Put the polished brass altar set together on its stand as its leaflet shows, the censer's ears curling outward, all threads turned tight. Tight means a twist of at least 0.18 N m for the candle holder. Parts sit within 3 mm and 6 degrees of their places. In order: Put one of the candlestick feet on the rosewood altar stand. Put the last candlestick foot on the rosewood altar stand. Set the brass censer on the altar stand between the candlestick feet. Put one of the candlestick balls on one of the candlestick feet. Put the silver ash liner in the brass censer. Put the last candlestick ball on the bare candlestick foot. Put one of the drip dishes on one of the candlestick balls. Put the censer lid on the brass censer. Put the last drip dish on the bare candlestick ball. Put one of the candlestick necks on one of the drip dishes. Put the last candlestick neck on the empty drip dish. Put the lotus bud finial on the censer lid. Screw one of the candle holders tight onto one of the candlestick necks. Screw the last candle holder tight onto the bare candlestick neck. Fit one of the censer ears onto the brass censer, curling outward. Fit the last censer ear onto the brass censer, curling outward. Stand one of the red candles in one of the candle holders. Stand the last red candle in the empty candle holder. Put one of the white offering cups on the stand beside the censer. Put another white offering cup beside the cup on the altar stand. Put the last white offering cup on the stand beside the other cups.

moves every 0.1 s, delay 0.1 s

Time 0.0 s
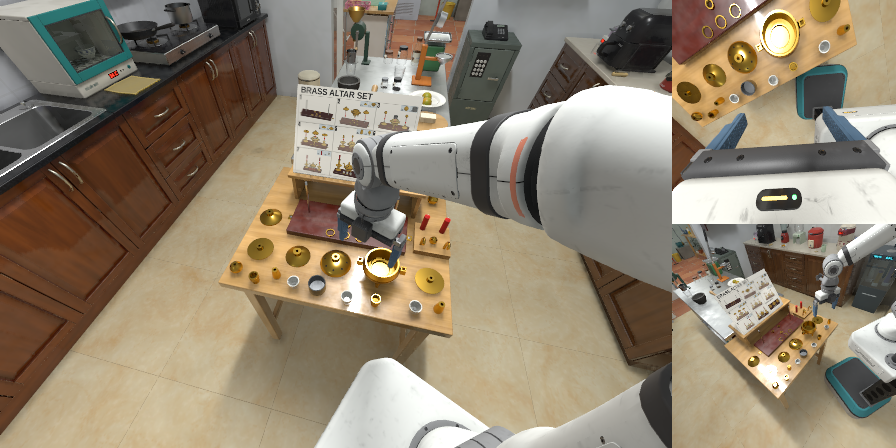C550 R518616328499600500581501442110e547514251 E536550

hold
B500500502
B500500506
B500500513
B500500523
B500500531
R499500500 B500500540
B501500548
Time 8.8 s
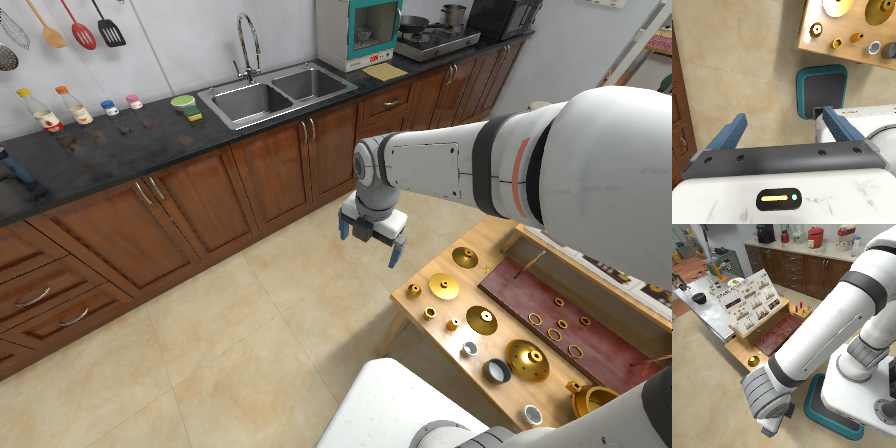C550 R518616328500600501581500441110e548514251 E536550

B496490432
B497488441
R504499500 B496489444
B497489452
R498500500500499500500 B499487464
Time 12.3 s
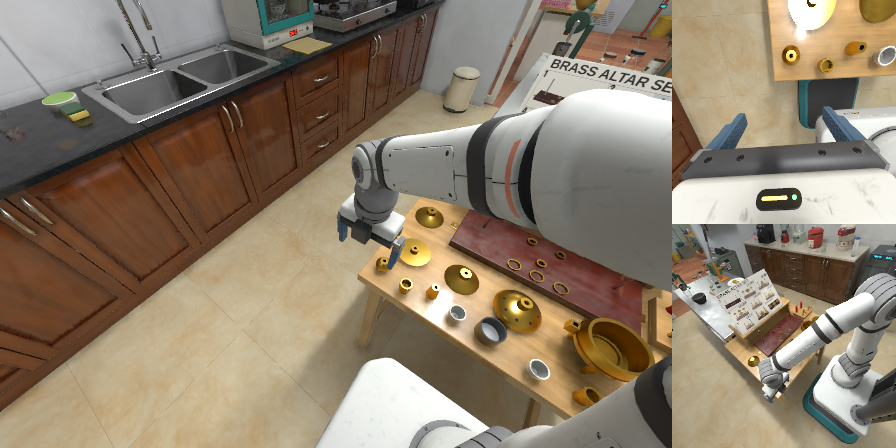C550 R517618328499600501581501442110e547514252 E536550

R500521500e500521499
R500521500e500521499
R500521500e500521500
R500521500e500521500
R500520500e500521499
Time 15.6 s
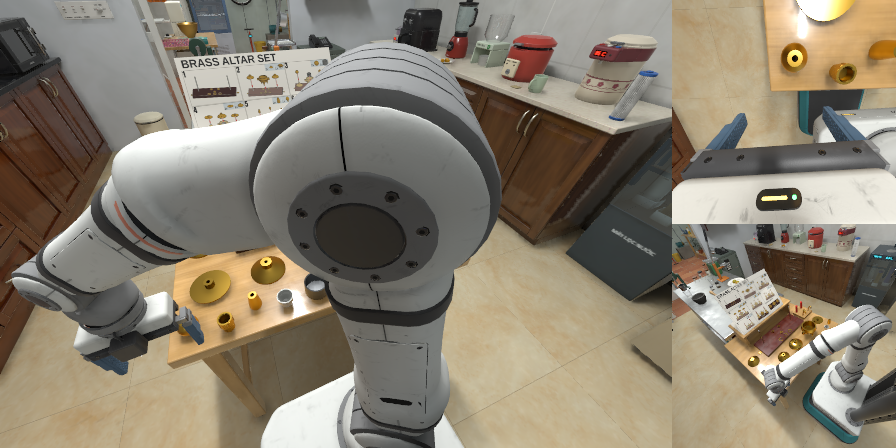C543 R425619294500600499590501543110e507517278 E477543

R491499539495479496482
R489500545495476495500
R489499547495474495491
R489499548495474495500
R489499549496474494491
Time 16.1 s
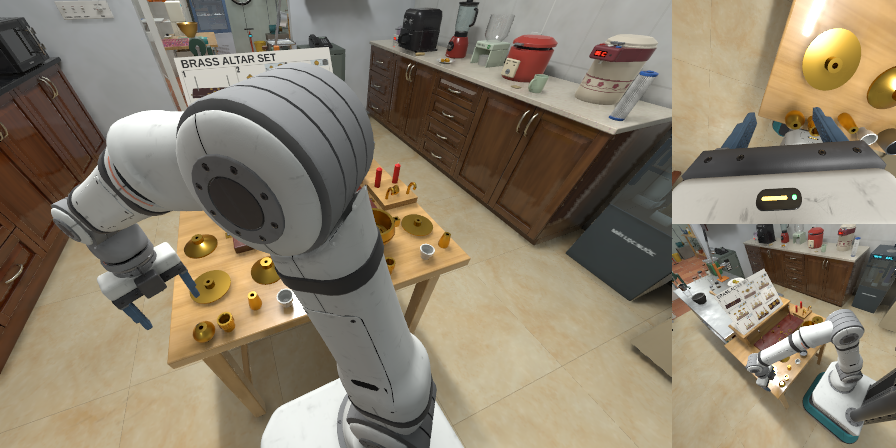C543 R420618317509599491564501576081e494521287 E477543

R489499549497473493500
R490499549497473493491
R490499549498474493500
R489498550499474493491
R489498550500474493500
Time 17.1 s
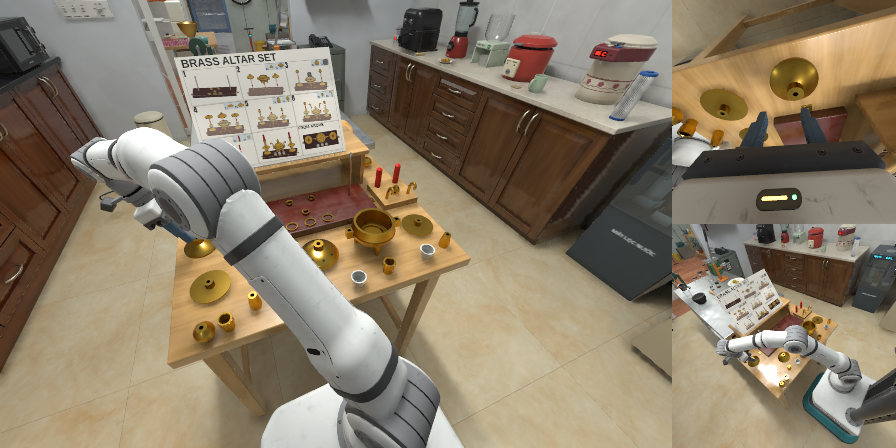C543 R408618370538592511471501596047e462547314 E477543

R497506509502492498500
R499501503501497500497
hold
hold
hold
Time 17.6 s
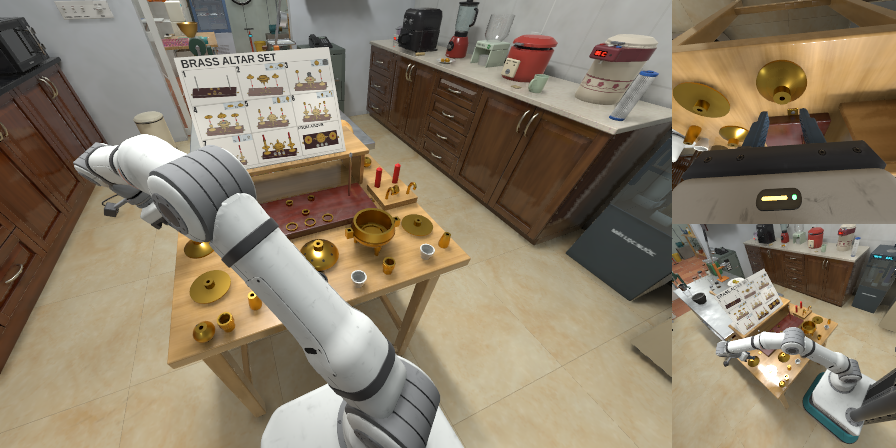C543 R407620373539591515464500593044e461548315 E477543

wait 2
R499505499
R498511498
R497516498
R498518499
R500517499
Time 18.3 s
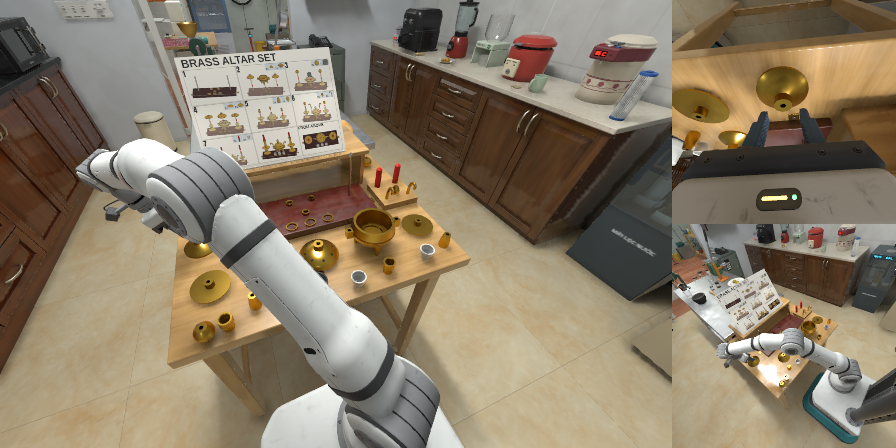C543 R407625372539591515464500593044e460550315 E477543

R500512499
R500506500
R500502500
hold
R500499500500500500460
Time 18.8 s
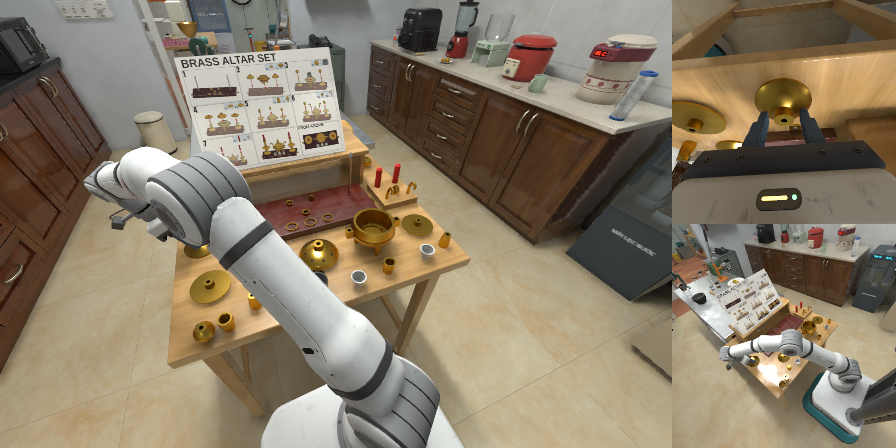C543 R407630372539591515464500593044e459550315 E477543

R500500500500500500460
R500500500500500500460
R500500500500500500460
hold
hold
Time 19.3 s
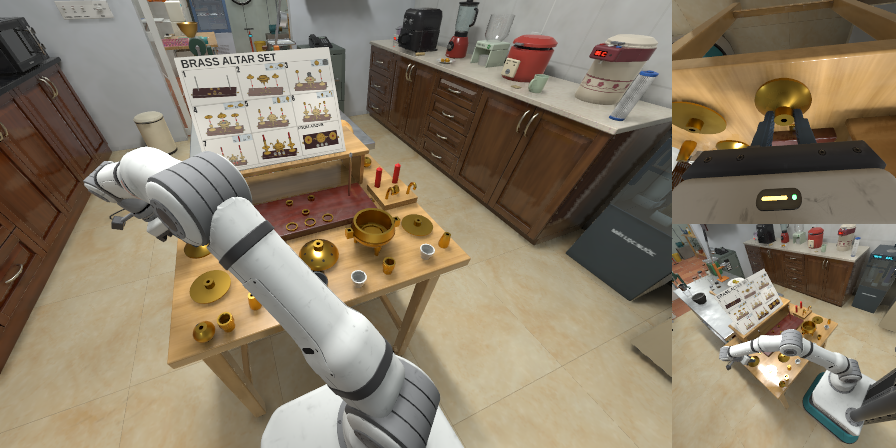C543 R406629372539591515464500593028e459550315 E477543

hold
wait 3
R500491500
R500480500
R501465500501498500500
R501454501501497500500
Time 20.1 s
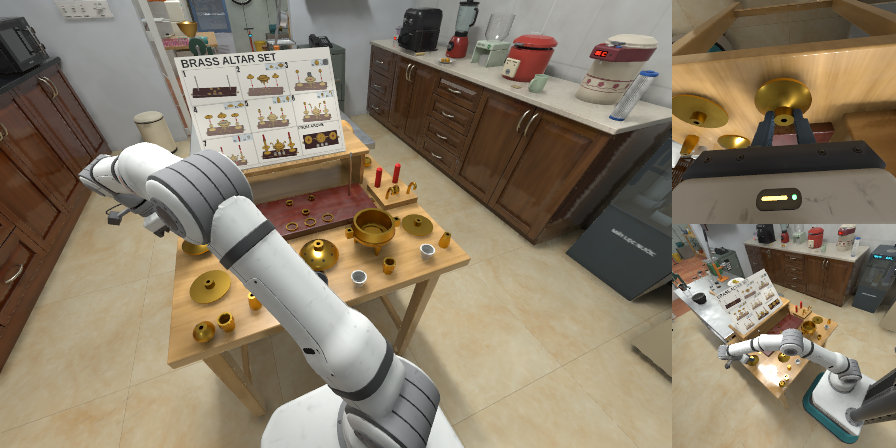C543 R407624372539591515464500593028e460550315 E477543

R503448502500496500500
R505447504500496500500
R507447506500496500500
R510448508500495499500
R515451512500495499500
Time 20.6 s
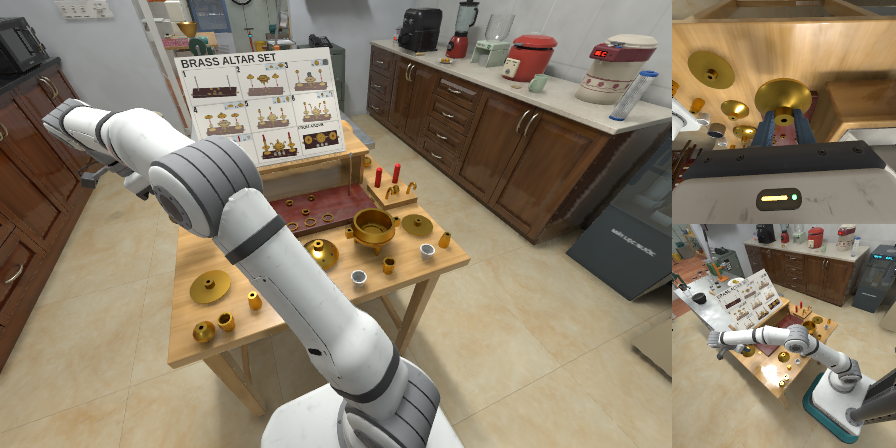C543 R409596374537591518456500590028e465544313 E477543

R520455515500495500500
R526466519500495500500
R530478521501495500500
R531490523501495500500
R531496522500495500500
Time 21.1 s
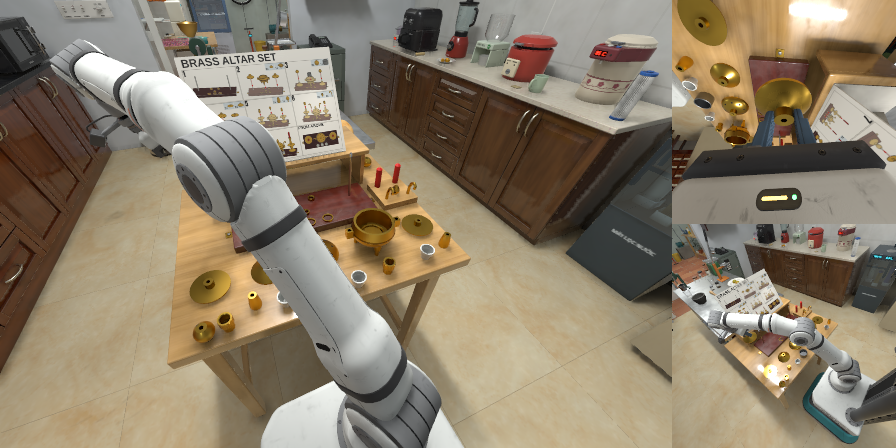C543 R424579385535591523447499585028e475537314 E477543

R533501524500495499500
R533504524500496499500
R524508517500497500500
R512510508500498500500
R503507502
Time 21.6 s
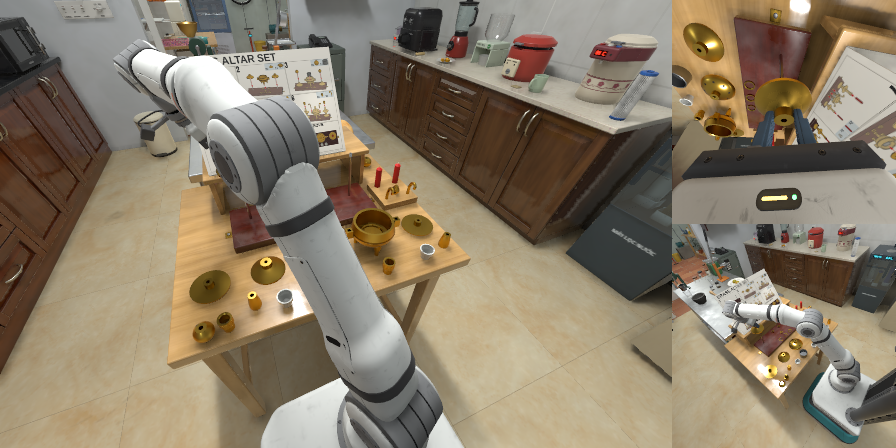C543 R437581395534591525442500581028e482534315 E477543

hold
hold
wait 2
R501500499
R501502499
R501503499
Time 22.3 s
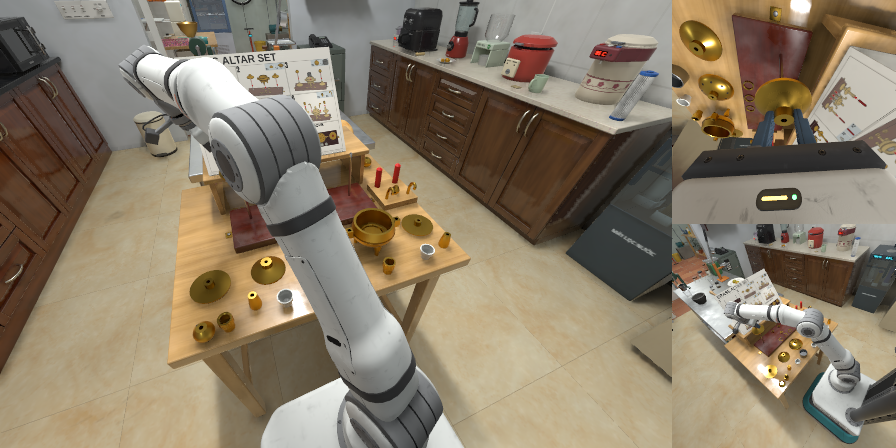C543 R437583395534591525441500581028e483533315 E477543

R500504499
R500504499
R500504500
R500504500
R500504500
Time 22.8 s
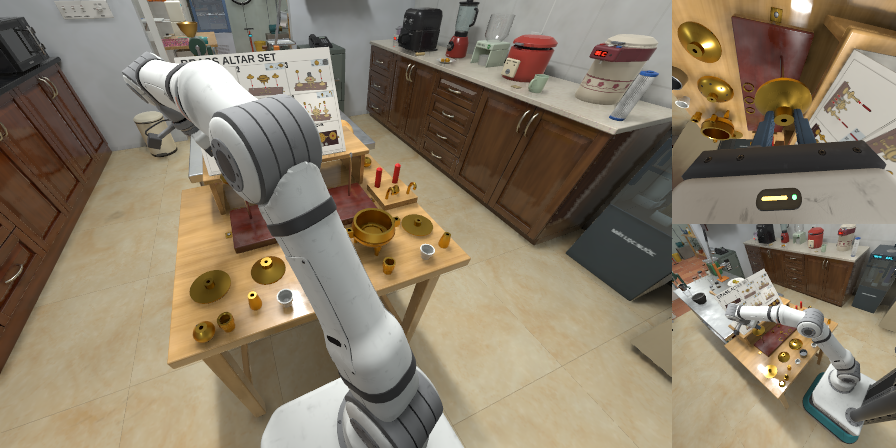C543 R437585395534591525441500581028e483533315 E477543

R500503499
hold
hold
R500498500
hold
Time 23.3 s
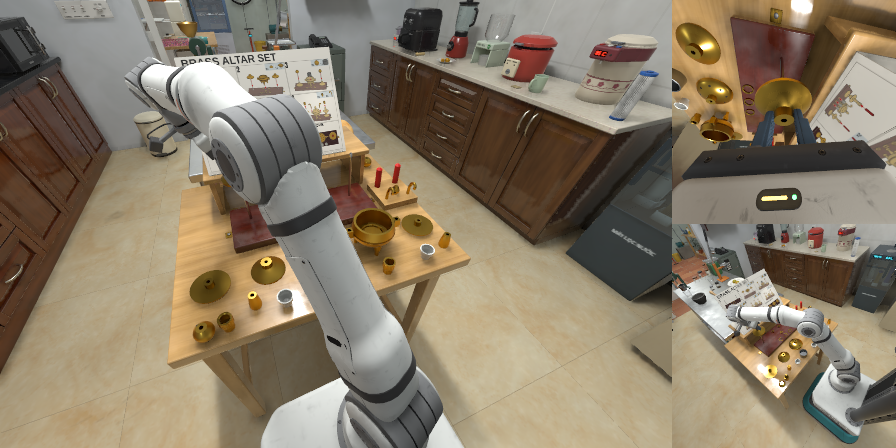C543 R437587395534591525441500581028e483533315 E477543

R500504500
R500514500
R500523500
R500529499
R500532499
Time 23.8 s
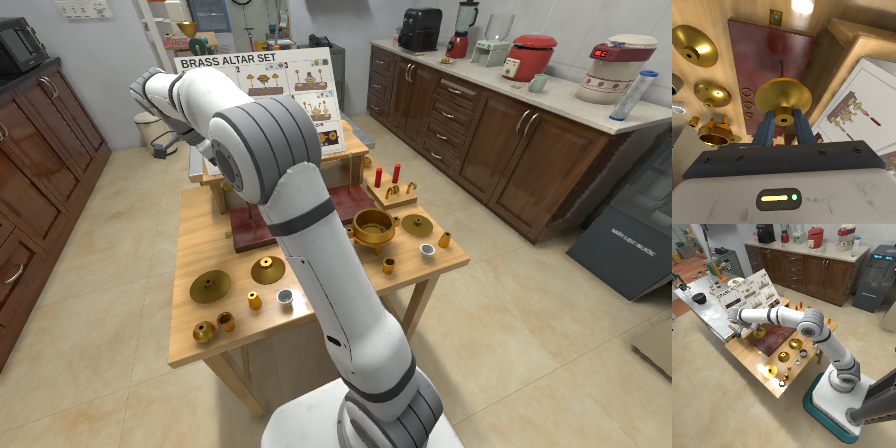C543 R437593395534591525441500581028e483533315 E477543

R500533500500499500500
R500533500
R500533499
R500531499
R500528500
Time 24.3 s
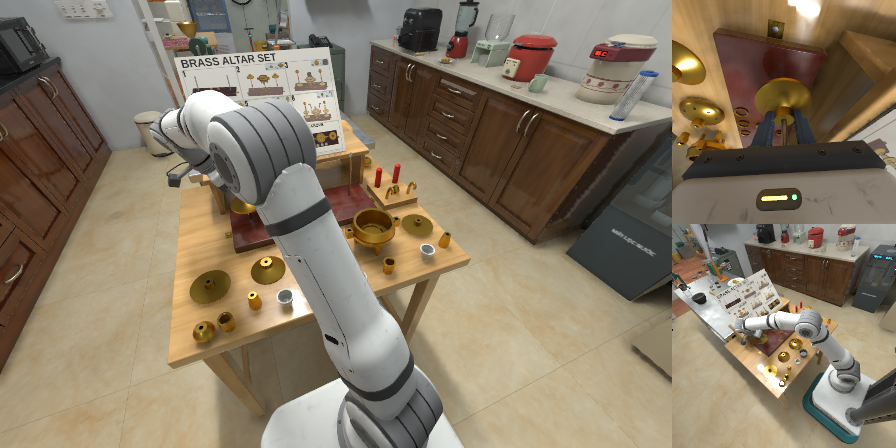C543 R437613395534591525441500581028e481536317 E477543

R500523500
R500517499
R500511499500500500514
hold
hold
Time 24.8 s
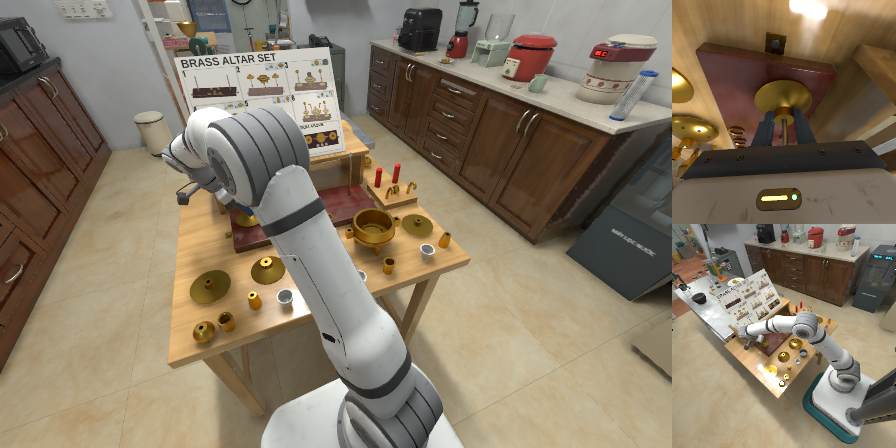C543 R437623395534591525441500581030e479537319 E477543

hold
hold
hold
R497492498
R494484496
R493476495
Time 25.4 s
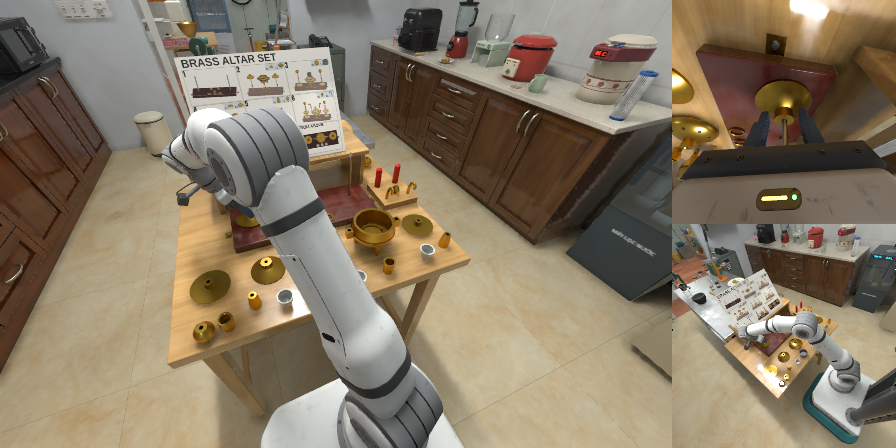C543 R437622395534591525441500581042e479537319 E477543

R494471495
R496462496
R498455497
R500450497
R501448495
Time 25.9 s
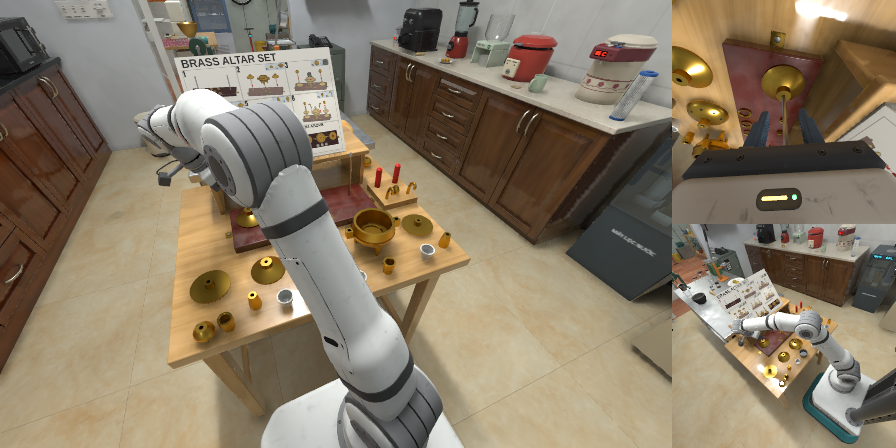C543 R434601392534591525441500581042e481534314 E477543

R503447491
R505450488
R508460483
R512473478500500500503
R516494472
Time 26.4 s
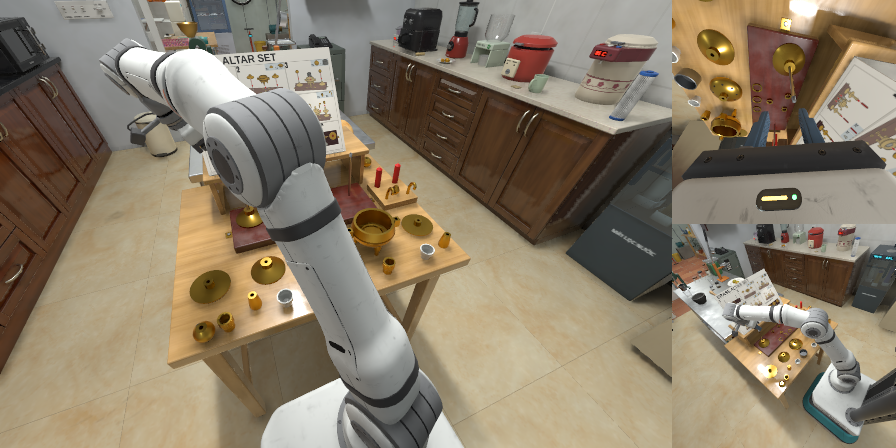C543 R436578387534591525441500581042e485530309 E477543

R519513469
R519529468
R518537470
R518541472
R517542472
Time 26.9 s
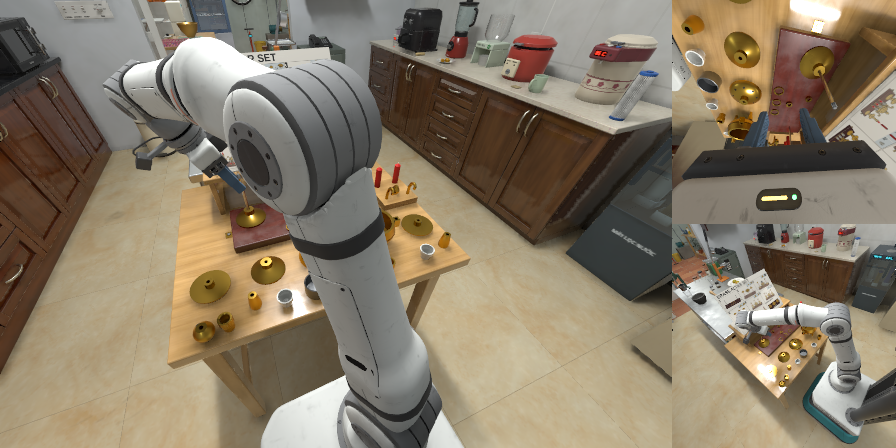C543 R446586371534591525441499580045e497522297 E477543

R517542472
R517542473
R516542474
R514540477
R510533484
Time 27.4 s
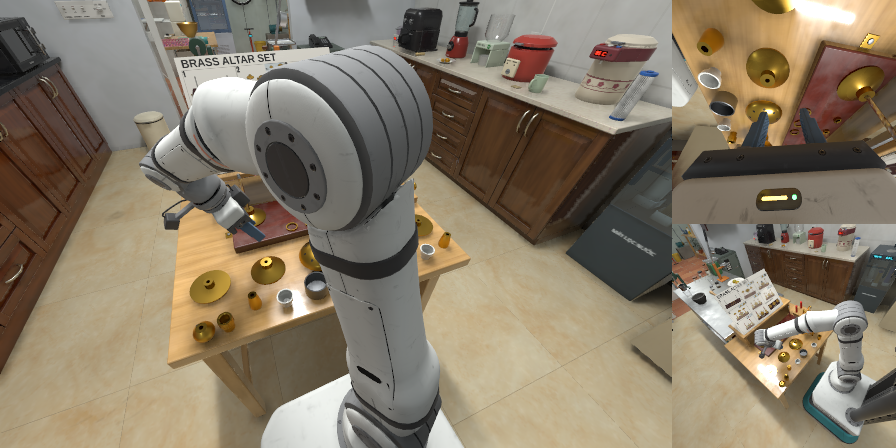C543 R455609357534591525441499581045e503519290 E477543

R506523491
R502512496
hold
hold
hold
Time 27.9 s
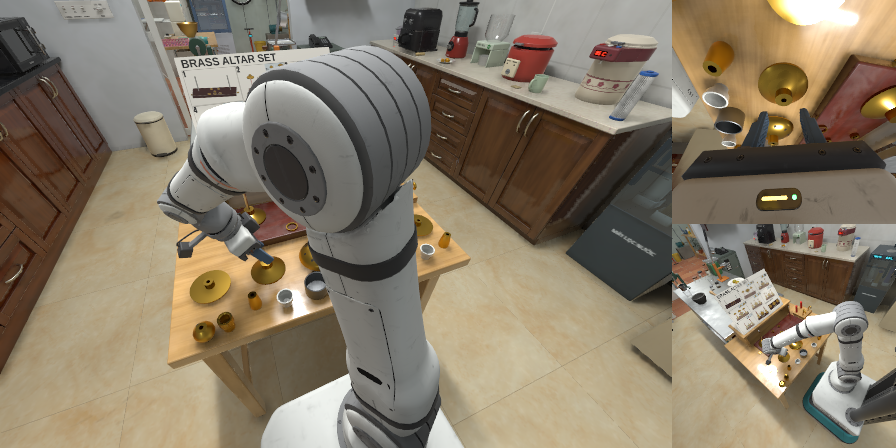C543 R458620352534591525441500581045e502519290 E477543

hold
R500505500
R500512500
R500516501
R500517501
R500515500
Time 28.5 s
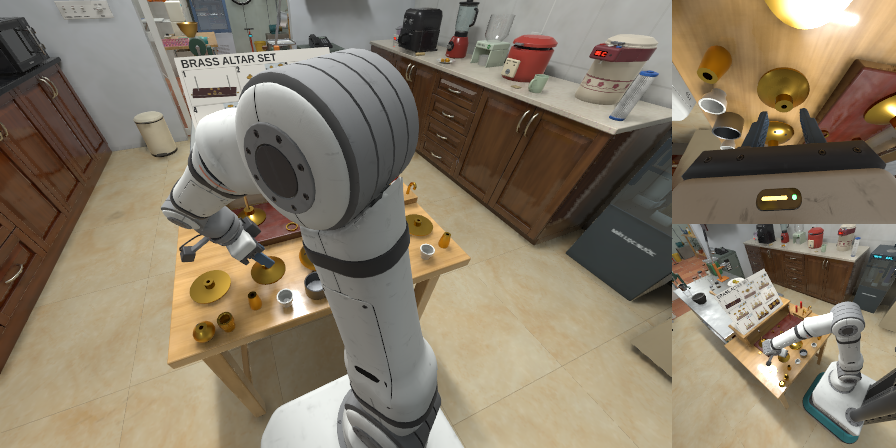C543 R458624352534591525441500581045e500520292 E477543

R500513500
R500507500
hold
hold
R500500500500500501460
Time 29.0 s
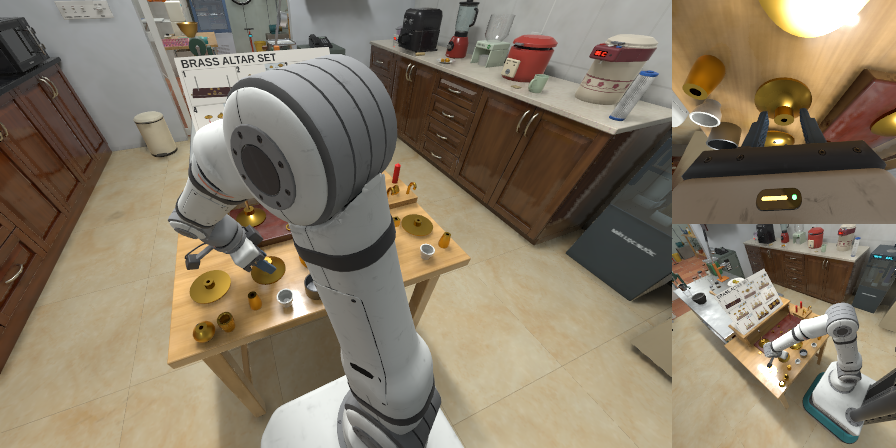C543 R458630352534591525441500581045e498521294 E477543

R500500500500500500460
R500499500500500500460
R500500500500500500461
hold
hold
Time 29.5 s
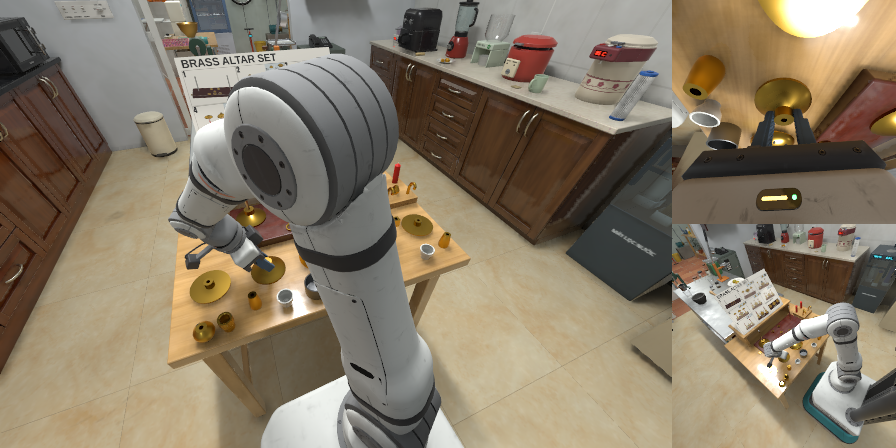C543 R458630352533591525441499581027e498521293 E477543

R500500500
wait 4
R501491500
R502481503
R509472512
R517468523
R524467531
